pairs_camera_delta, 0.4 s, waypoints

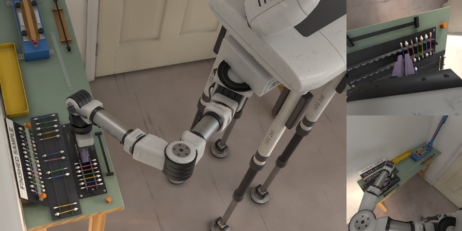R -291 136 1789, -4 78 62, 34 59 -73, 6. Camera 2441, 15 -54 -83

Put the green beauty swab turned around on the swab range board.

position x=-48 y=+5 z=-30 rotation rx=+0.0 ry=-1.1 rz=-0.9 grip=+3
